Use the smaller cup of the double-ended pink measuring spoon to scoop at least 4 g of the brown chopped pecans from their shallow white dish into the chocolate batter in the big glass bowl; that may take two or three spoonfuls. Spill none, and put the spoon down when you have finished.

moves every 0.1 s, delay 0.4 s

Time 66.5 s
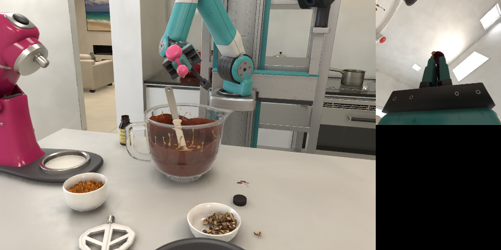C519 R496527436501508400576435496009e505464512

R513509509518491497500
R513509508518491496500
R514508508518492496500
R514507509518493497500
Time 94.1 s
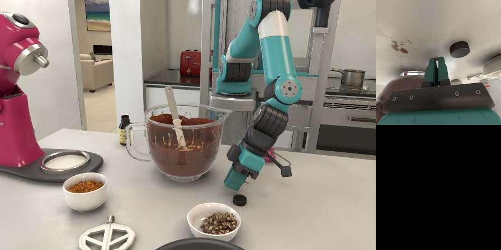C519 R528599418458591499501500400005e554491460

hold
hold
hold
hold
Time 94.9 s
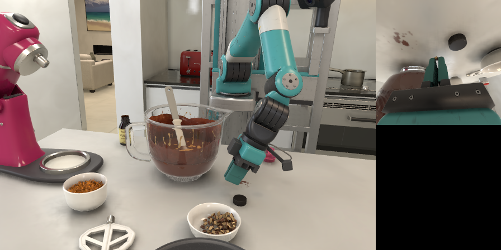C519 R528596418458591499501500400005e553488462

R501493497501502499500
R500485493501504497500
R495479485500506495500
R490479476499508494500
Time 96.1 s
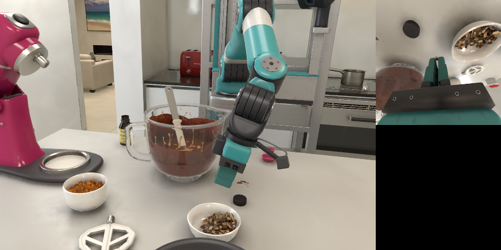C519 R519587396474596505480500402005e543494458

R495521491500504499500
R498516495500503499500
R499509498
hold
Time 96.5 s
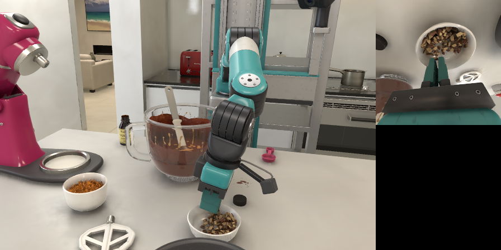C519 R512594382483598506467500405005e536514450

hold
hold
hold
R500500500500500500513
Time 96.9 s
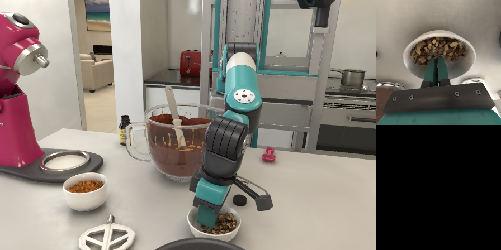C519 R511599380484599506464500407005e534523447

hold
hold
hold
hold
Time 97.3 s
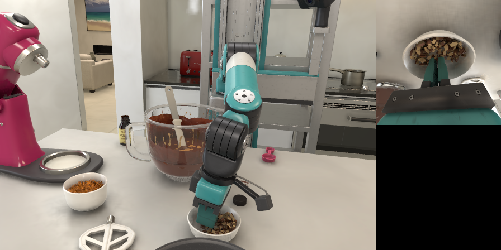C519 R511599380484599506464500407005e534523447

hold
R500499500
R501494500
R501487500
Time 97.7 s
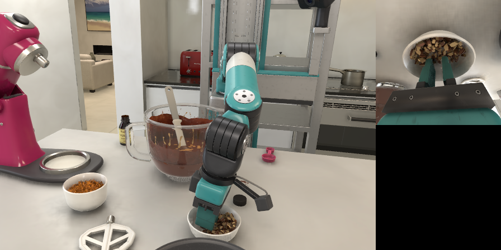C519 R511599380484599506464500407018e534523447

R503477502
R505469504500500500540
R511462508500500500540
R515461512500500500540
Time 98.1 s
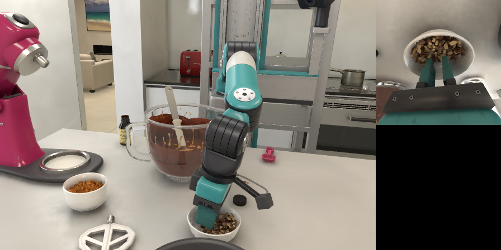C519 R511598380484599506464500407018e534523448

R518463514500500500540
R518468514501500500535
R515477512
R511484509
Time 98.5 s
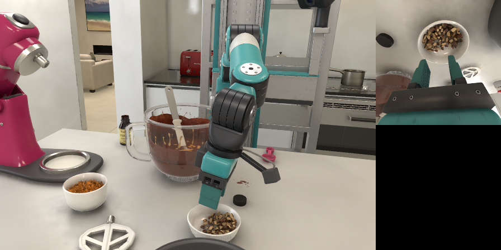C519 R514584382484599506464500407051e536512450

R506491506
hold
hold
hold
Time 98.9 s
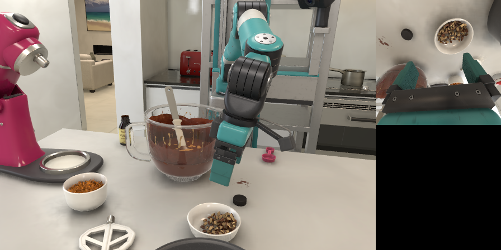C519 R521572388484598506464500407094e540498456

hold
hold
hold
hold
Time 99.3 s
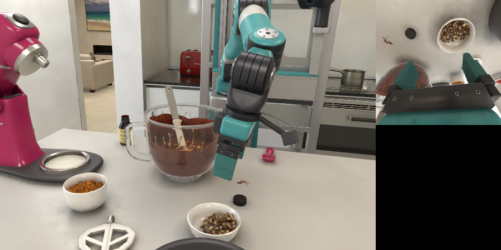C519 R522571389484598507464500407094e541495457

hold
hold
hold
hold
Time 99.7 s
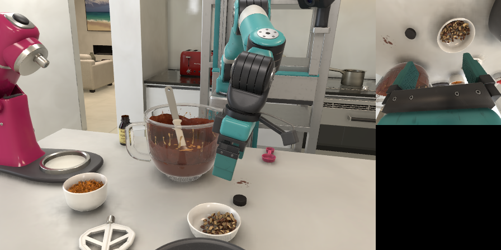C519 R522571389484598507464500407094e541495457

hold
hold
hold
hold
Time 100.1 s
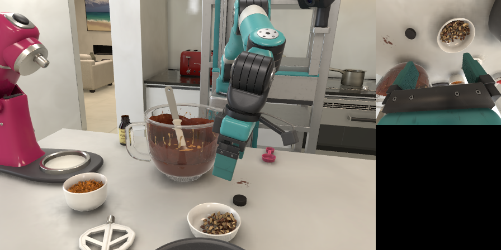C519 R522571389484598507464500407094e541495457

hold
hold
hold
hold
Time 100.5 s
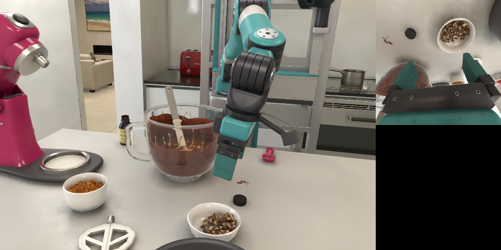C519 R522571389484598507464500407094e541495457

done
